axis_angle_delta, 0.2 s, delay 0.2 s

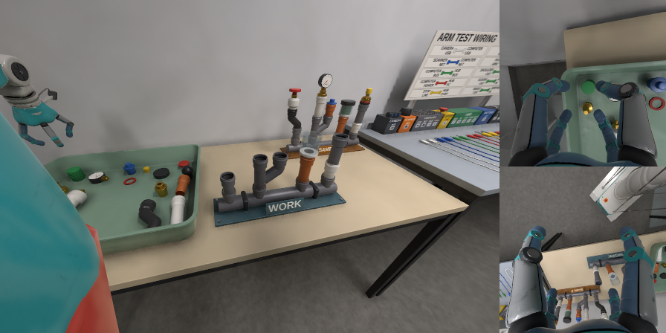R 486 -99 465, 0 0 -100, 0 100 0, 126, tips 0 -73 123, 72 0 123, 0 72 123, -72 0 123. L 77 888 173, 3 34 -94, 100 8 6, 55, tips 0 34 123, 34 0 123, 0 -34 123, -34 0 123. Base. Head 43 33. Camera 141 61 397, 61 57 -55, 68 -73 0

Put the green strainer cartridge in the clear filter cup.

right position: 0.0 0.0 0.0; rotation: -0.24 0.97 0.00 0.1; thumb: 0.0 0.0 0.0; index: 0.0 0.0 0.0; middle: 0.0 0.0 0.0; ring: 0.0 0.0 0.0
left position: -0.5 1.0 -1.0; rotation: -0.82 -0.04 0.57 9.5; gripper: 5.5; thumb: 0.0 0.0 0.0; index: 0.0 0.0 -0.1; middle: 0.0 0.0 0.0; ring: 0.0 0.0 0.0
base: 0.0 0.0 0.0
